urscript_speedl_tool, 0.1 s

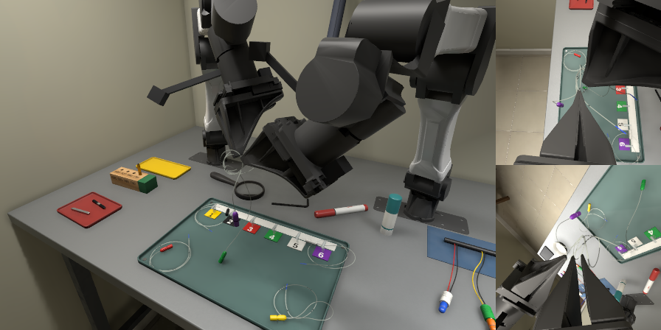R -20 175 394, 30 82 -49, -27 57 78, 8. L -2 175 367, -62 73 29, 59 19 79, 0. Camera 422, 0 46 89, 100 1 0

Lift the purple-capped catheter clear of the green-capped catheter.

speedl(in_tool([0.000, 0.000, 0.000, 0.00, 0.00, 0.00]), a=5) # right
rq_move(254) # right
speedl(in_tool([0.000, 0.000, 0.000, 0.00, 0.00, 0.00]), a=5) # left
rq_move(255) # left
